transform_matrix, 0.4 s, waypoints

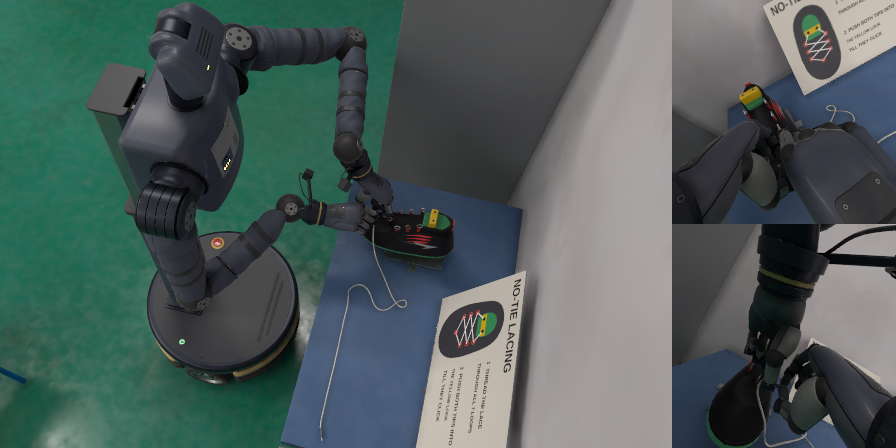R 473 35 137, 66 18 -73, 75 0 67, 0, tips 18 38 106, 19 52 108, 7 45 65, -10 42 57, -21 41 52. L 467 57 130, -9 -22 -97, -100 3 9, 0, tips 17 -36 106, 18 -58 108, 7 -43 74, -10 -40 66, -22 -39 59. Base. Camera 519 -817 1637, -8 48 -87, 97 23 4
right matrix: -0.119 0.746 0.655 0.473 0.983 -0.002 0.182 0.035 0.137 0.666 -0.733 0.137; gripper: 0.000; thumb: 0.018 0.038 0.106; index: 0.019 0.052 0.108; middle: 0.007 0.045 0.065; ring: -0.010 0.042 0.057; little: -0.021 0.041 0.052
left matrix: -0.007 -0.996 -0.091 0.467 -0.975 0.027 -0.222 0.057 0.224 0.087 -0.971 0.130; gripper: 0.000; thumb: 0.017 -0.036 0.106; index: 0.018 -0.058 0.108; middle: 0.007 -0.043 0.074; ring: -0.010 -0.040 0.066; little: -0.022 -0.039 0.059
base: 0.000 0.000 0.000

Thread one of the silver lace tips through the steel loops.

right matrix: -0.120 0.755 0.645 0.473 0.983 -0.002 0.185 0.034 0.141 0.656 -0.742 0.137; thumb: 0.019 0.041 0.105; index: 0.020 0.048 0.106; ring: -0.011 0.042 0.056; little: -0.021 0.042 0.052
left matrix: -0.009 -0.996 -0.086 0.467 -0.974 0.028 -0.224 0.057 0.225 0.082 -0.971 0.130; thumb: 0.017 -0.039 0.106; index: 0.019 -0.055 0.108; middle: 0.007 -0.043 0.075; little: -0.021 -0.039 0.058
base: 0.000 0.000 0.001
